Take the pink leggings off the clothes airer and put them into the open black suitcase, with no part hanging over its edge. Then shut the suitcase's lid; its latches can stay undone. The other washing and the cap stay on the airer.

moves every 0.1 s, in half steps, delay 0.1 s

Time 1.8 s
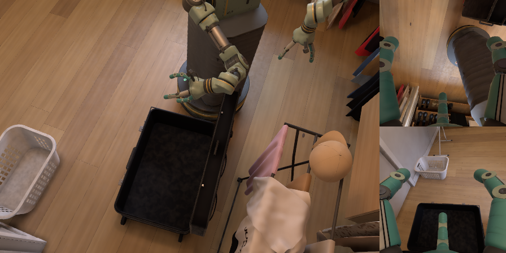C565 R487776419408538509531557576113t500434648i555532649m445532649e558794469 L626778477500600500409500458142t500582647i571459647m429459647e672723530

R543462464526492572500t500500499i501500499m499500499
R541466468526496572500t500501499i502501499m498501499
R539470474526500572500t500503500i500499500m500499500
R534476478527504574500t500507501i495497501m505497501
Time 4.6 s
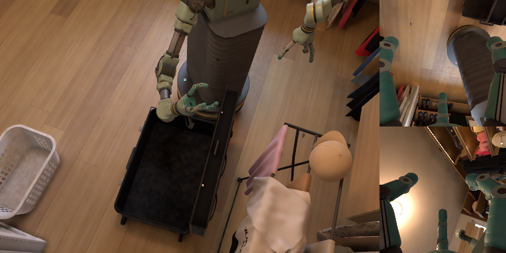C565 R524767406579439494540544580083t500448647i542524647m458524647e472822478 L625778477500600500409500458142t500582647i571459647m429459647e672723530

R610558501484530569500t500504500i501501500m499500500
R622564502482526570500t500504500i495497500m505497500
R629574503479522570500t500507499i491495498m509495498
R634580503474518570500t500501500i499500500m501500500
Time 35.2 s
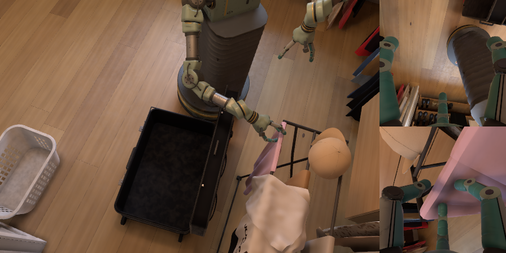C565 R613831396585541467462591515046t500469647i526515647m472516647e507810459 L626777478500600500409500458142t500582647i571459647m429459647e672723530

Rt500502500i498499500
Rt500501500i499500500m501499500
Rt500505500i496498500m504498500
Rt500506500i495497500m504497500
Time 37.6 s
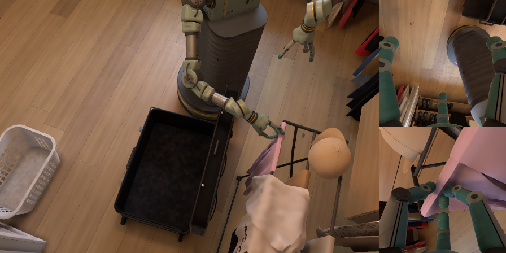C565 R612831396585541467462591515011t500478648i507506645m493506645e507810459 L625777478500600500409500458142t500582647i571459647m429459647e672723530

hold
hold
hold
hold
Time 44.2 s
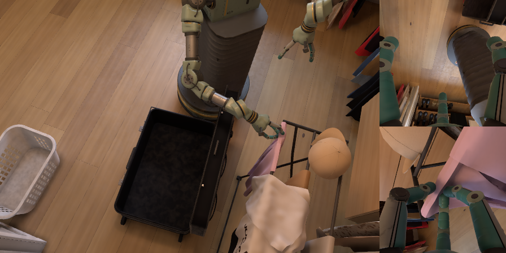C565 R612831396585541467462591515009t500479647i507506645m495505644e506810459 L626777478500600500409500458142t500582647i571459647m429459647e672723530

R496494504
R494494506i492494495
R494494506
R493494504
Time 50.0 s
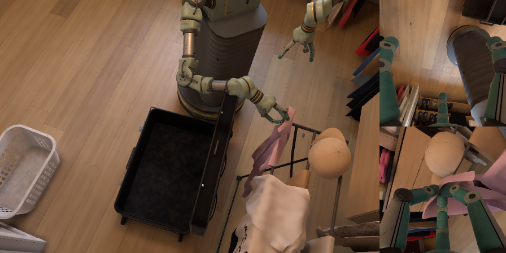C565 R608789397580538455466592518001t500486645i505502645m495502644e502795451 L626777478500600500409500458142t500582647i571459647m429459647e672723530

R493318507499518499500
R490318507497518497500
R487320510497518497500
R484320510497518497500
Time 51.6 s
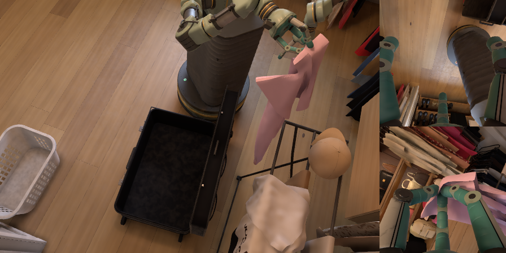C565 R588675402563503422497600502001t500486645i505502644m495502644e501722452 L626777478500600500409500458142t500582647i571459647m429459647e672723530

R394372509472520480500e452458528
R387396510479522484500
R378430507486526489500e436476526
R374458505492530494500e428480529
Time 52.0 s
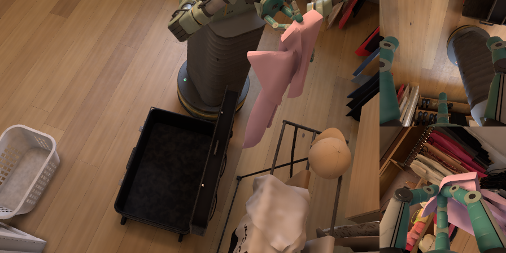C565 R572653403554484417508599486001t500486645i505502644m495502644e494715456 L626778478500600500409500458142t500582647i571459647m429459647e672723530

R368480500494534497500e420488530
R366490497499536499500e420486536
R363496491499536499500e423492536
R362498490500534500500
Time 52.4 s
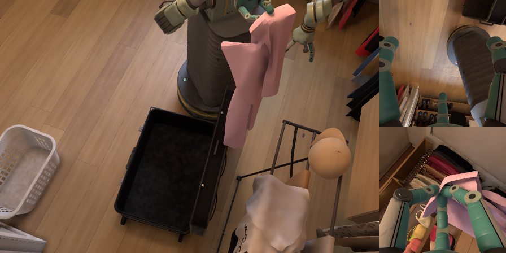C565 R550648402538479410508598481001t500486645i505502644m495502644e480712462 L625778478500600500409500458142t500582647i571459647m429459647e672723530

R363506486501534501500e432504530
R364514481504532501500e432508530
R369538477508528500500e430522526
R373564476514522500500
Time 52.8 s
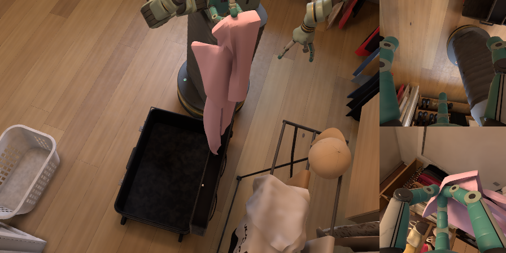C565 R526649399519480404504598480001t500486645i506502644m495502644e468711467 L625777478500600500409500458142t500582647i571459647m429459647e672723530

R377594472520514500500
R383616469524510502500
R392632466527506502500
R399638465528506503500
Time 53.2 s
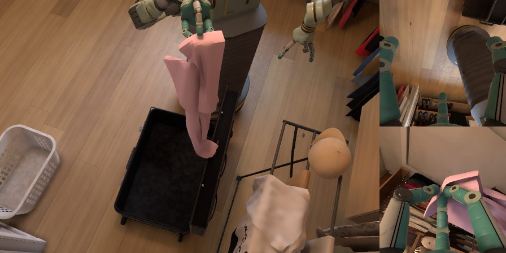C565 R505663393510489401502599489001t500486645i506502644m495502644e455720471 L625777478500600500409500458142t500582647i571459647m429459647e672723530

R407638465530504502500
R416638465530504502500
R424640465530504502500
R431640467530506502500e460554522
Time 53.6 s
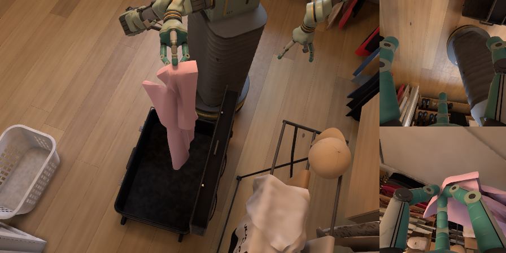C565 R489687387507506400501600506001t500486645i506502644m495502644e444733474 L625777478500600500409500458142t500582647i571459647m429459647e672723530

R438642468531506503500e466546522
R444642471531504503500
R449646474533504502500
R454650478534502500500
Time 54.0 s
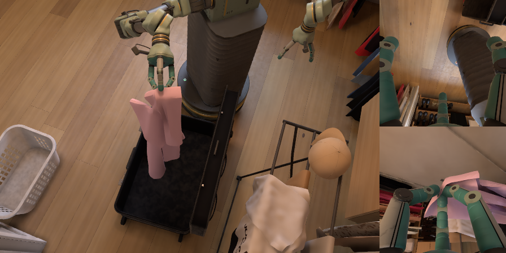C565 R478712380504523403500597523001t500486645i506502645m495502644e437741478 L625777478500600500409500458142t500582647i571459647m429459647e672723530

R459656481537502500500
R465658484540502500500
R472654488538502502500
R477644491538500502500
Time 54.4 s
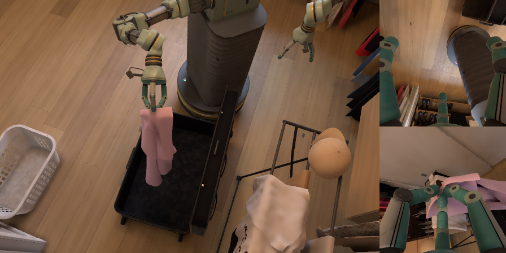C565 R470738376502542409500591542001t500486644i505502645m495502644e434748480 L625777478500600500409500458142t500582647i571459647m429459647e672723530

R484616496531500500500
R490586498523500500500
R496552501514500500500
R500526503
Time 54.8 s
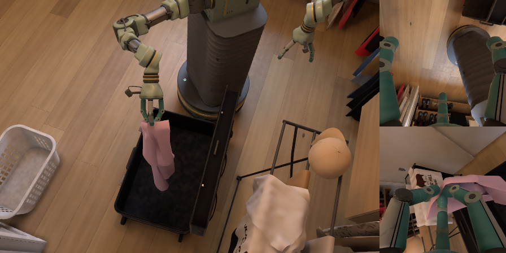C565 R467760375502559419499581559001t500486644i505502645m495502644e434751480 L625777477500600500409500458142t500582647i571459647m429459647e672723530

R500508503
hold
hold
hold
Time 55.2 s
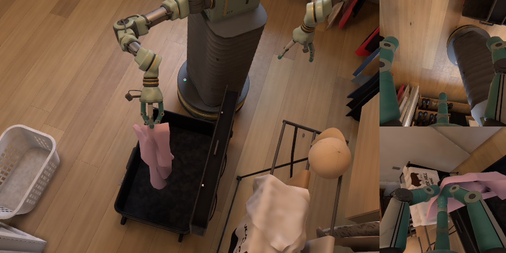C565 R467764375502561421499579561001t500486644i505502645m495502644e434752480 L625777478500600500409500458142t500582647i571459647m429459647e672723530

hold
hold
R504494504
hold
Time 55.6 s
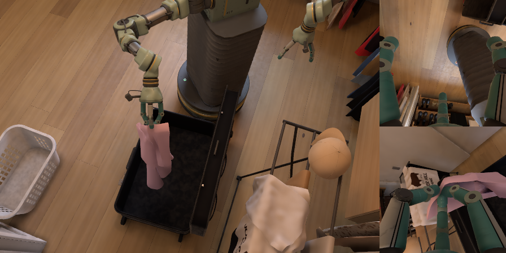C565 R467765375502561421499579561001t500486644i505502645m495502644e434752480 L625777478500600500409500458142t500582647i571459647m429459647e672723530

hold
R501494504
hold
hold
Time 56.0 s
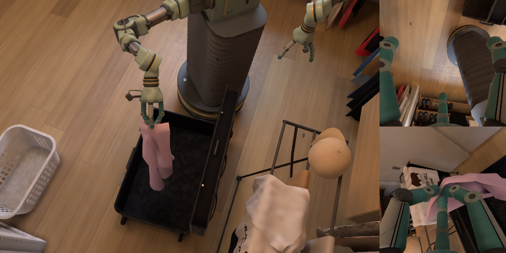C565 R467764375502561421499579561001t500486644i505502645m495502644e434752480 L625777478500600500409500458142t500582647i571459647m429459647e672723530

hold
hold
hold
hold
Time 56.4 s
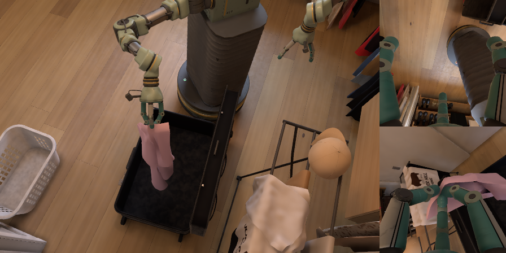C565 R467764375502561421499579561001t500486644i505502645m495502644e434752480 L625777478500600500409500458142t500582647i571459647m429459647e672723530

hold
hold
hold
hold
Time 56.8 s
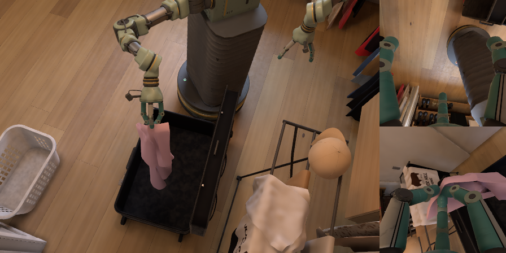C565 R467764375502561421499579561001t500486644i505502645m495502644e434752480 L625777478500600500409500458142t500582647i571459647m429459647e672723530

hold
hold
hold
hold
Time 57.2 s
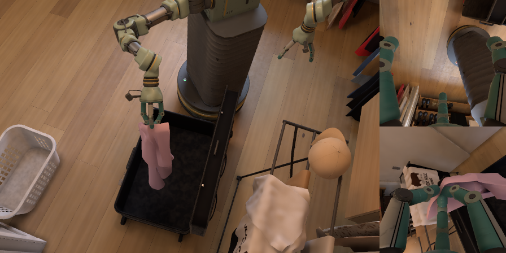C565 R467764375502561421499579561001t500486644i505502645m495502644e434752480 L625777478500600500409500458142t500582647i571459647m429459647e672723530

hold
hold
hold
hold
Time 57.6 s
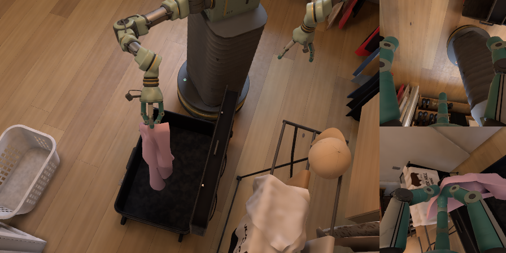C565 R467764375502561421499579561001t500486644i505502645m495502644e434752480 L625777478500600500409500458142t500582647i571459647m429459647e672723530

R501498504 L500502503
R501504504e504502496 L500508503e499512496
R501516504e504514496 L501518504e497522497
R503526503e504528496 L501530504e497534497
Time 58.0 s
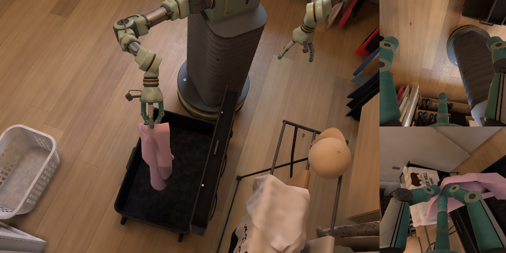C565 R467765375502561421499579561001t500486644i505502645m495502644e434752480 L625778478500600500409500458142t500582647i571459647m429459647e672723530

R503538503e506540494 L503540503e497544497
R503546503e506548494 L501550501e499552496
R500556503e503554497 L501558501e500560494
R500560503e503556497 L500562503e500562494
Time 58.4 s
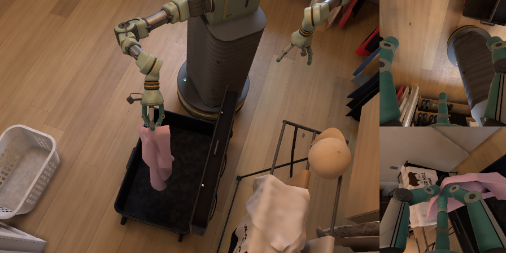C565 R467771375502561421499579561001t500486644i505502645m495502644e434758480 L625784478500600500409500458142t500582647i571459647m429459647e672730530

R500558503e503556497 L501560504e500562494
R501550504e504554496 L501554504e499556496
R501548504e504552496 L501550504e497554497
R501548504e504552496 L500550503e497554497
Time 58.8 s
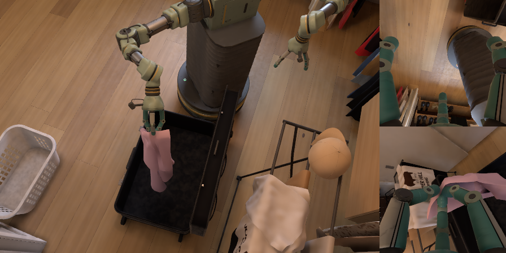C565 R467782375502561421499579561001t500486644i505502645m495502644e434767480 L625795478500600500409500458142t500582647i571459647m429459647e673740530

R501550504e504554496 L500554503e497556497
R501552504e504556496 L500556503e499558496
R501550504e503554494 L501554501e499556496
R501548504e504552496 L503550503e499554496
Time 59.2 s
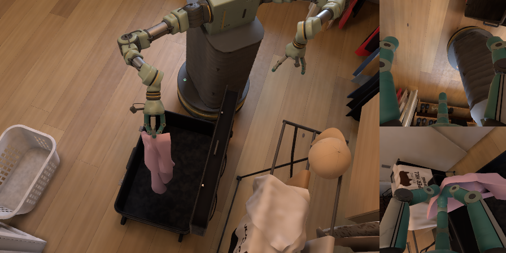C565 R467791375502561421499579561001t500486644i505502645m495502644e434776480 L625804478500600500409500458142t500582647i571459647m429459647e673749530

R500546503e504550496 L503548503e497554497
R500550503e504554496 L501552504e497556497
R500552503e504556496 L500554503e497560497
R503556503e504558496 L500558503e499560496
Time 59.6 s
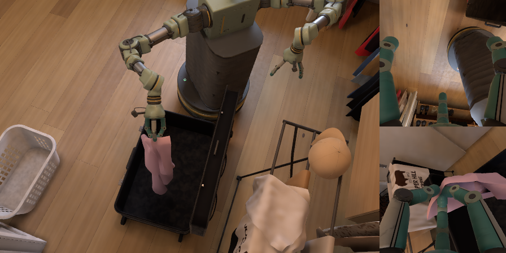C565 R467800375502561421499579561001t500486644i505502645m495502644e434785480 L626813478500600500409500458142t500582647i571459647m429459647e673758530

R503552503e504556496 L500554503e499558496
R503548503e504552493 L500550503e497554497
R501546504e504554496 L500550503e497556497
R500552503e504556496 L500554503e497558497
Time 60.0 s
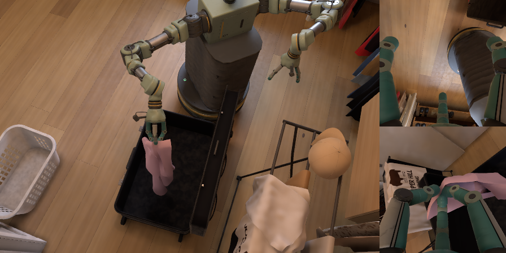C565 R467809375502561421499579561001t500486644i505502645m495502644e434795480 L625822478500600500409500458142t500582647i571459647m429459647e673767530

R500554503e504558496 L500558503e499560496
R500552503e504556496 L501554501e499558496
R501550504e504554496 L501552501e499556496
R501548504e504552496 L503550503e497554497
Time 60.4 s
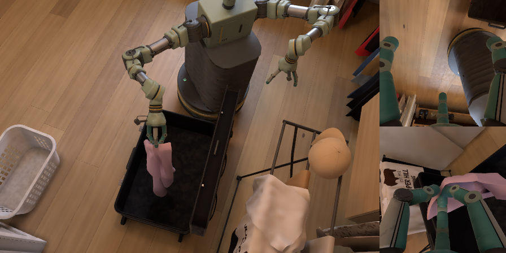C565 R467818375502561421499579561001t500486644i505502645m495502644e434804480 L625832478500600500409500458142t500582647i571459647m429459647e673777530

R501550504e504554496 L501554504e499556499
R500550503e504554496 L500552503e499556499
R500546503e506554494 L500548503e497554497
R501538501e506550492 L500540503e496548499
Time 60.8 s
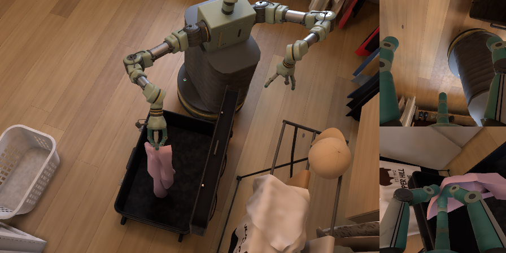C565 R467827375502561421499579561001t500486644i505502645m495502644e434813480 L625841478500600500409500458142t500582647i571459647m429459647e673786530

R501526501e506538492 L500528503e496538499
R501514504e506524492 L500518503
R501504504e504510493
Re501500499
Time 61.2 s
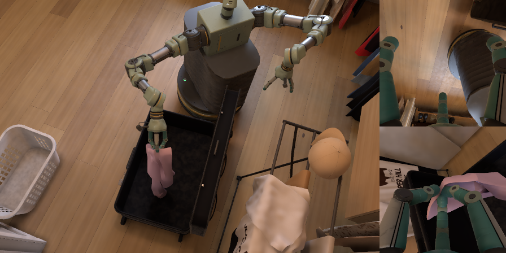C565 R467833375502561421499579561001t500486644i505502645m495502644e434820480 L625847478500600500409500458142t500582647i571459647m429459647e672792530

hold
hold
hold
hold
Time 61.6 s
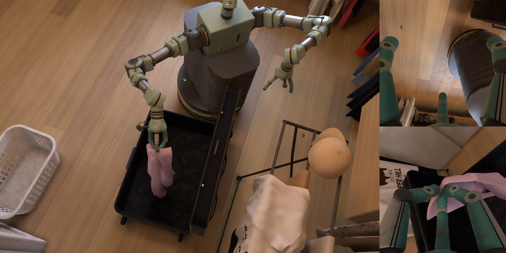C565 R467834375502561421499579561001t500486644i505502645m495502644e434820480 L625847478500600500409500458142t500582647i571459647m429459647e672793530

hold
hold
hold
hold
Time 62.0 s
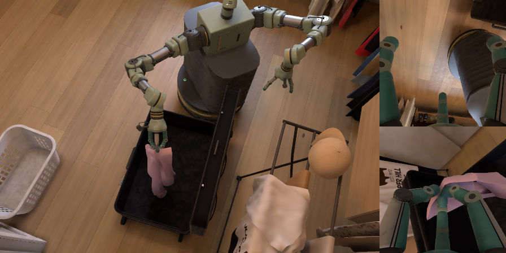C565 R467834375502561421499579561001t500486644i505502645m495502644e434820480 L625847478500600500409500458142t500582647i571459647m429459647e672793530

hold
hold
R500500503501500501500
R501506504
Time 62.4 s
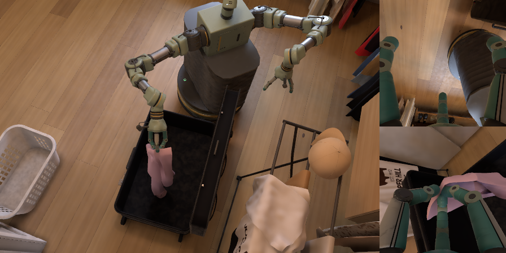C565 R467834375502561421499579561001t500486644i505502645m495502644e434820480 L625847478500600500409500458142t500582647i571459647m429459647e672793530

R504530510504500501500
R505558517508498500500
R507594524514496500500
R508622531518496502500 L501498501
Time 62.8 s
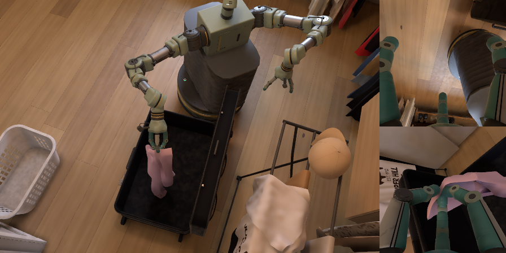C565 R467838376501563423498577563001t500486644i505502645m495502644e433821481 L625847478500600500409500458142t500582647i571459647m429459647e672793530

R509642535521496502500
R512652538521496502500
R511654540523494500500
R509654538523494500500
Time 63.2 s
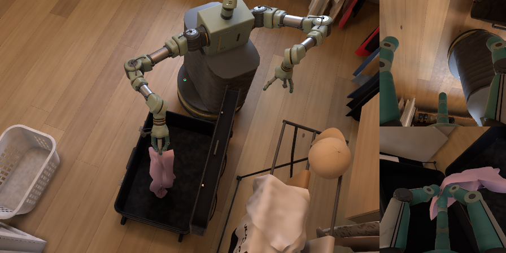C565 R469861381503571430496570571001t500486644i505502645m495502644e431826483 L625847478500600500409500458142t500582647i571459647m429459647e672793530

R509654538524494502500
R511654540524494502500
R511656540524496502500
R511656540521496502500
